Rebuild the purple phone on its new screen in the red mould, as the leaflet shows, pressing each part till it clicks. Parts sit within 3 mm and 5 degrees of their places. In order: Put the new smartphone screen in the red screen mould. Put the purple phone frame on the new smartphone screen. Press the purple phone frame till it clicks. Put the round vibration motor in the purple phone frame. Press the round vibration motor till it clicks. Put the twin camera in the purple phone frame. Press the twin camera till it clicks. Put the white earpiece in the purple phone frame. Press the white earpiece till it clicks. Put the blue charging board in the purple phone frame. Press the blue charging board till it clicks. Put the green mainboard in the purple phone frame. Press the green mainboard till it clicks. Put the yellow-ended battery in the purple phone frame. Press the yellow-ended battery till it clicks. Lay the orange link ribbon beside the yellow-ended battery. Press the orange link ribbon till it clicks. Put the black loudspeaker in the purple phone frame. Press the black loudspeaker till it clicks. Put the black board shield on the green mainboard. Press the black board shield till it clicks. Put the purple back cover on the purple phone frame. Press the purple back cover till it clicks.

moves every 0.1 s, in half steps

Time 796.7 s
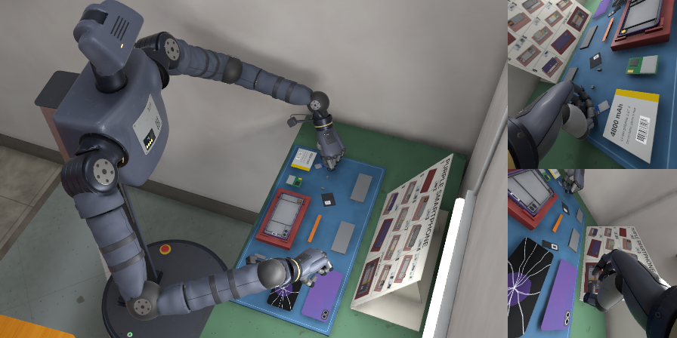C551 R529860451543590494555479581008t517531606i518563608m507544574r491540566l479539559e421827418 L543885568501600499460501592000t518456604i519442606m507456567r490459560l479460554e465825622

hold
L501504504
L501492504t500504501i499499501m500500502r500500501l500500501
L501480504t500511503i499495502m500500505r500501503l500500502
L502472502t500515504i499492502m499500506r500502504l500500503
L500472500t500513503m499500505l500500502
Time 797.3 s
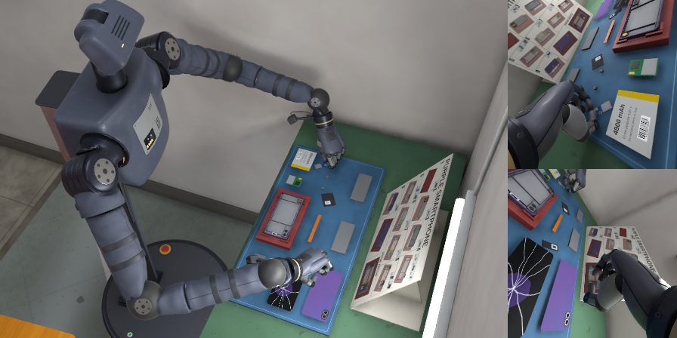C551 R530860451543590494555479581008t517531606i518563608m507544574r491540566l479539559e421827418 L544882568500600500460500592003t518465607i518438607m507457572r490460563l478460556e465823624

L498482500t500507501r500500502l500500502
Lt500502499m500500501r500499503l501501503
hold
Ll500501501
